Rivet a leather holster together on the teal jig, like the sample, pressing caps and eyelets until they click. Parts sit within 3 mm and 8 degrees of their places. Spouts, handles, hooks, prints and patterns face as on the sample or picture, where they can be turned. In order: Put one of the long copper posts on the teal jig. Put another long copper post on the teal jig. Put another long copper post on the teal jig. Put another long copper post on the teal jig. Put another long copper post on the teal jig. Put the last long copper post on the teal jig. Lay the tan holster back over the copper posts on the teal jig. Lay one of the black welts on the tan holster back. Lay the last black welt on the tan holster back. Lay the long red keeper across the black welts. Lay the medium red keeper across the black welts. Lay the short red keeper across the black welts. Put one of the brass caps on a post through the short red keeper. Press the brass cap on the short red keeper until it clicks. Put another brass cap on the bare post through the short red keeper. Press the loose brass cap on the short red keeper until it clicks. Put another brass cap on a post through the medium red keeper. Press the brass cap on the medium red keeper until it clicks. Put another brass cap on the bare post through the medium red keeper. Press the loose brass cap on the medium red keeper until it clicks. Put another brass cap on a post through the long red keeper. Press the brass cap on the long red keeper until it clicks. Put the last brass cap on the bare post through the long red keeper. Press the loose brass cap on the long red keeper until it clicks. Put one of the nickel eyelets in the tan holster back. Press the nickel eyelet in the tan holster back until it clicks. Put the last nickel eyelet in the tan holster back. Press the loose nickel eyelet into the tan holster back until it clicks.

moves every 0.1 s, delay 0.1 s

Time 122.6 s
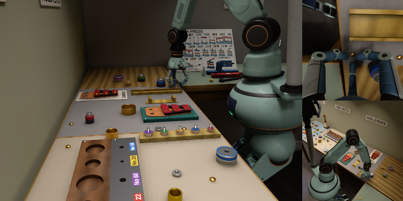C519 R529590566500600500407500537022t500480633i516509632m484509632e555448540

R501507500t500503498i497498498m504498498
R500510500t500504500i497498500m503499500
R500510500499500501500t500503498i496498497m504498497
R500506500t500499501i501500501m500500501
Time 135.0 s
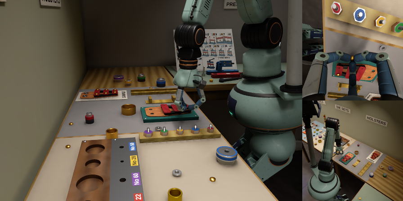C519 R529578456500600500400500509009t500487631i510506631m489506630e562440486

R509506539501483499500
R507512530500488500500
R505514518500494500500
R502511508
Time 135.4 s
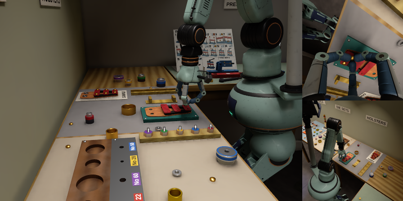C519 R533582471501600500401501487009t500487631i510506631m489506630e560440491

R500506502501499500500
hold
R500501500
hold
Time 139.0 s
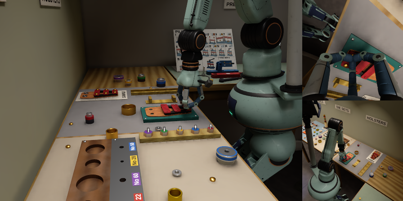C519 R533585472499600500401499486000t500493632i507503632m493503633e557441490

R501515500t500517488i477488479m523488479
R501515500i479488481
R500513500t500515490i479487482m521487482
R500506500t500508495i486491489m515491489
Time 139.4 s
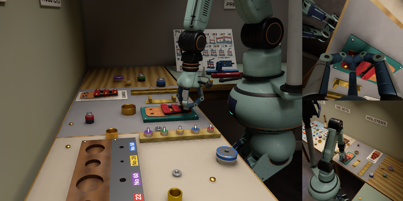C519 R533586472499600500401499486000t500495630i506504630m494504630e557442490

R501498500t500496500i500499498m500499498
R501494500t500486503i510506502m490506502
R500492501t500486503i512507502m488507502
R500494501t500490502
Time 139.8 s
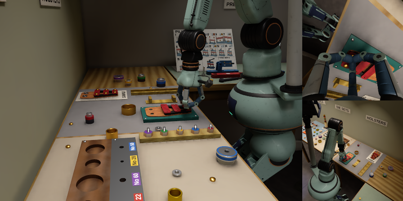C519 R533584472500600500401500486008t500487631i510506631m490506631e559440491

Ri505503501m495503501
hold
hold
R499495502
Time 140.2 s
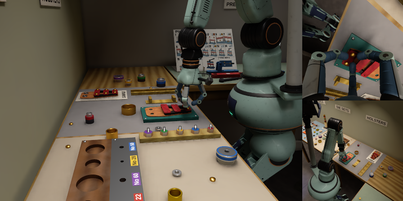C519 R533583472500600500401500486023t500480632i517510633m483510633e560440491

R497490506
R493489519501501500500
R488491532501502500500
R484495541500504500500
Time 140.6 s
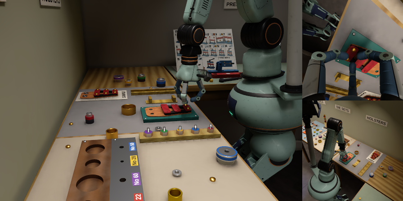C519 R531580478500600501401500487023t500480632i517510633m483510633e562437497

R482497546500505500500
R482499547501505500500
R481500548501506500500
R481500548501506500500
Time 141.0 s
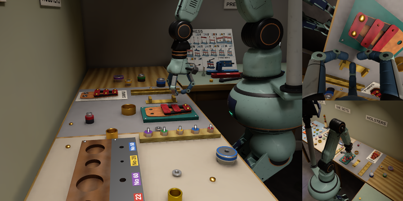C519 R523578498500600500400500494023t500480632i517510633m483510633e560438506

R481499549501506500500
R482500548501506500500
R482500548501505500500
R482500547501505500500
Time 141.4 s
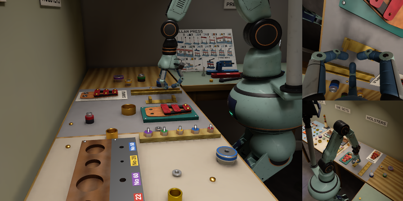C519 R514578519500600500400500503023t500480632i517510633m483510633e557440514

R481500547501506500500
R481500548501506500500
R482501547501506500500
R482502547501505501500
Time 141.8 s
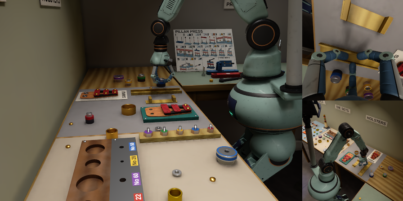C519 R506578540501600500401501512023t500480632i517510633m483510633e552445524

R482504546500505501500
R484512542500505500500
R487521535501504500500
R491524522
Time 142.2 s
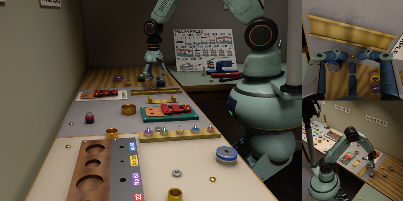C519 R498582559500600499402501519023t500480632i517510633m483510633e546454534

R496522510501501500500
R499514502
R500506500
hold
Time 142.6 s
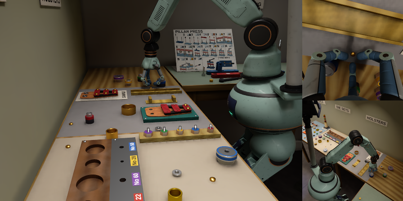C519 R496590564501600500402501521023t500480632i517510633m483510633e542458536

hold
hold
R499504499t500501500i499499499m502499499
R499507499500500501500t500504498i495497497m505497497
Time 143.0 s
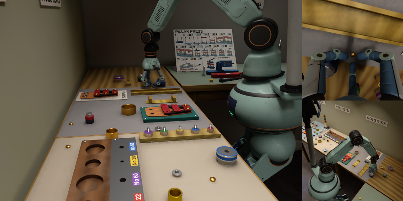C519 R496591563500600500402500521023t500480632i517510632m483510633e542459537

R499509500t500501500i498499499m502499499
R500509500t500504498i495497497m505497497
R500507500t500501502i500500502m500500502
Rt500501499i498499499m502499499
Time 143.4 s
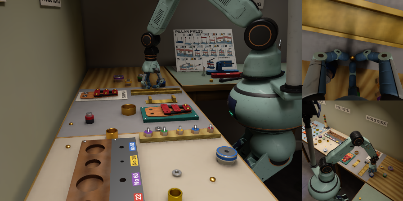C519 R496594563500600500402500520014t500484631i513507630m487507630e540461537

Rt500498501i502501502m498501502
Rt500502499i497498498m503498498
Rt500506498i493496496m507496496
Rt500508496i490494493m510494493
Rt500506497i492495495m508495495
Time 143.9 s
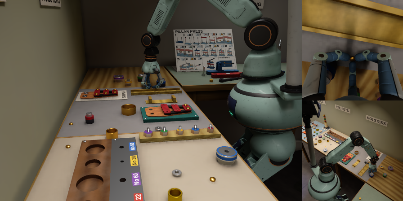C519 R496594563500600500402500521009t500486630i511506630m490506630e540461537

Rt500506497m508495495
hold
hold
Ri492496495
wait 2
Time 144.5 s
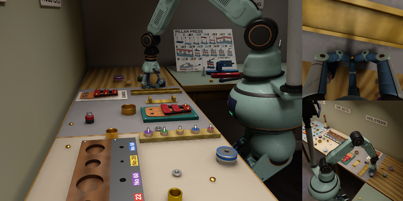C519 R496594563500600500402500521009t500487631i511506630m490506630e540461537

R500497500
R500491499
R501481496
R503473491
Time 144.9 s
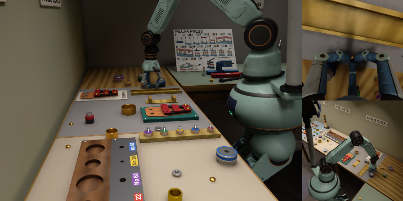C519 R496590563500600500402500521009t500487631i511506631m490506631e542458536

R506470478
R510473464
R512483454
R514493449
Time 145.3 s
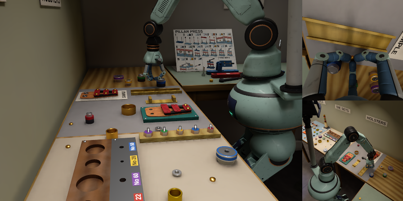C519 R500579548499600501402499521009t500487631i510506631m490506631e550447526

R514499449
R513500448
R514500447i491495494
R514500448
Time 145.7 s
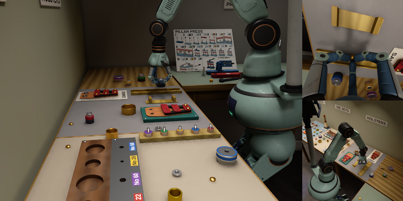C519 R507578525500600501402499521009t500487631i510506631m490506631e554443516

R514500447
R514500447
R514500448
R514500448
